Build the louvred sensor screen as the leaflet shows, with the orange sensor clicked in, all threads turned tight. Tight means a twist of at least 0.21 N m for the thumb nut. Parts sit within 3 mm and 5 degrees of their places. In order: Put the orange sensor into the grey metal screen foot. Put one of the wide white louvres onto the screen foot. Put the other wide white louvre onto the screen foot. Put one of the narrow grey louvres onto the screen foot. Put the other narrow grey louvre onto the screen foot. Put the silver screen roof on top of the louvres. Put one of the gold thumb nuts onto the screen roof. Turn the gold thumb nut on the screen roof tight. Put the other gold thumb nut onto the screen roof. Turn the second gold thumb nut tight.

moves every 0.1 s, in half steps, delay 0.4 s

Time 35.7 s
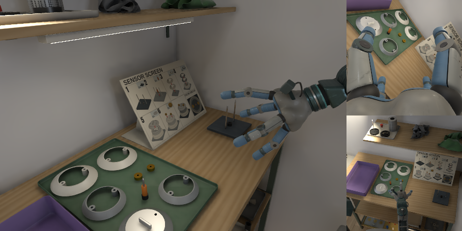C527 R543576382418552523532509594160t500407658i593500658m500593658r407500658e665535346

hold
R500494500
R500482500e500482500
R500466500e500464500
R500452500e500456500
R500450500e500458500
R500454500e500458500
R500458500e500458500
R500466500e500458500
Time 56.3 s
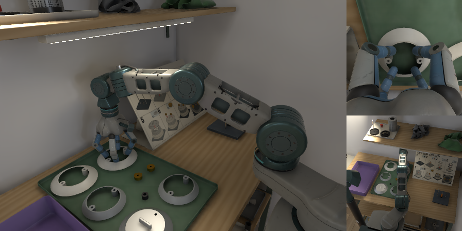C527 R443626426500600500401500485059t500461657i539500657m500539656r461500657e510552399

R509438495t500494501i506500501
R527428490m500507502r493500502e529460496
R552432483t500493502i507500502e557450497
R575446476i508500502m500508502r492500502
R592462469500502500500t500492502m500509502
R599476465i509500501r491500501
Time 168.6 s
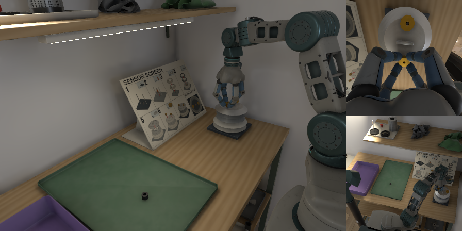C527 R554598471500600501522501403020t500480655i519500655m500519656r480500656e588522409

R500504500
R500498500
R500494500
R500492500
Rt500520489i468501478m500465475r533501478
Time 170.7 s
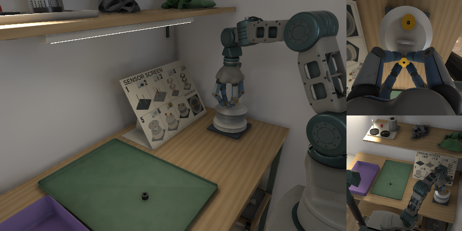C527 R553598471500600501522501403020t500480655i519500655m500519656r480500656e587522409

R500514500i463501472r539501471
R500506500
R500500500
R500496500
R500492500
Rt500519490i469501480m500466476r532501478
Rt500516492i473501484m500470480r528501482
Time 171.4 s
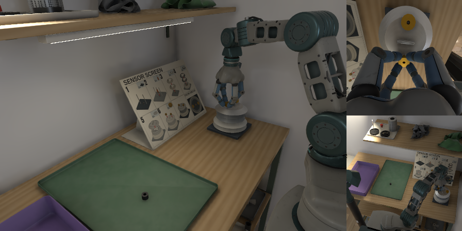C527 R553598471500600501522501402020t500480655i519500655m500519656r480500656e587522408

Ri473501484r528501482
Ri473501483r528501482
hold
R503500501
R507500501
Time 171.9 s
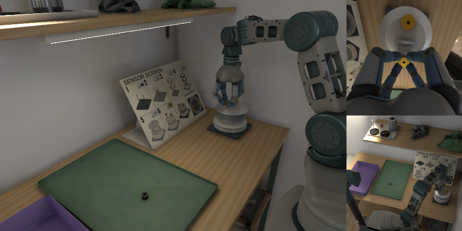C527 R553597471500600500522500403021t500480655i519500656m500519656r480500656e587521409

R507500501
R503502501
R500508500
R500512500
R500512500
R500514500t500518491i471501482m500468479r530501481
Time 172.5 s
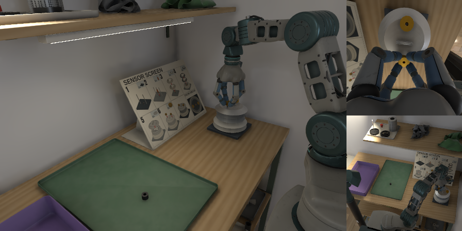C527 R554597472500600500522500402021t500479656i520500656m500519656r480500656e588521408

R500516500t500521489i467501478m500464475r534501478
Rt500523487i463501474m500461471r537501474
Rt500524485i462501471m500460468r538501471
hold
Rt500524486
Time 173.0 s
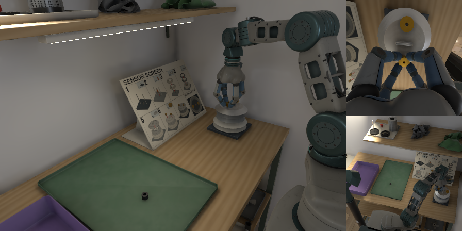C527 R554598472500600501522501403020t500480655i520500656m500519656r480500655e588521409

R500510500
R500502500
R500498500
R500492500
Rt500521488i465501475m500463472r535501475
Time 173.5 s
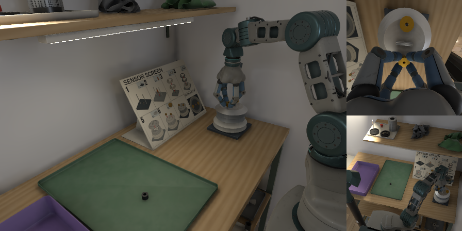C527 R554598472500600501522501403020t500480655i519500655m500519656r480500655e588521409

R500494500t500516493i472501483m500469480r528501483
Rm500470480
Rt500516492r528501483
Rr528501483
hold
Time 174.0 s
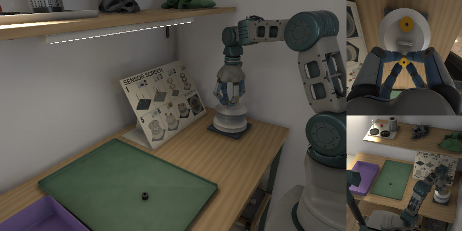C527 R554597472500600500522500402020t500480655i519500656m500519656r480500655e588521408

R496500502
R495502503
R496504502
R500504500
R500508500
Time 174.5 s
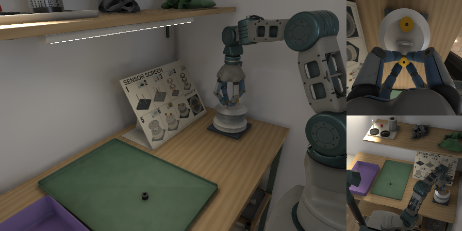C527 R554597472500600500522500403021t500479656i520500656m500519656r480500656e588521408

R500512500
R499512498
R499510498
R500504500
Rt500518491i471500482m500469480r529500482
